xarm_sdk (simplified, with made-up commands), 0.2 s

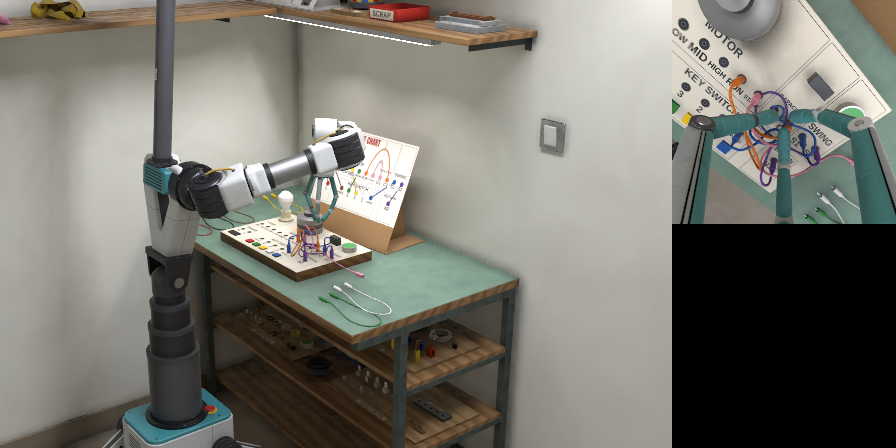R 532 -47 952, -7 1 -100, 27 -96 -3, 14, tips 0 -13 200, 11 7 199, -11 7 199. Base. Camera -1108 -2290 1935, 57 75 -34, 80 -61 0
arm.set_servo_cartesian([531.8, -46.9, 951.7, -178.4, 3.9, 15.6])
arm.set_gripper_position(66)
arm.move_thumb(0.0, -13.5, 199.8)
arm.move_index(11.1, 6.7, 199.4)
arm.move_middle(-11.4, 6.6, 199.4)
base.move(0.0, 0.0, 0.0)

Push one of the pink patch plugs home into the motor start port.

arm.set_servo_cartesian([529.3, -23.9, 928.2, -177.0, 4.2, 30.0])
arm.move_thumb(0.0, -13.4, 199.8)
arm.move_index(11.4, 7.1, 199.5)
arm.move_middle(-11.8, 6.8, 199.3)
base.move(0.0, -0.1, 0.0)
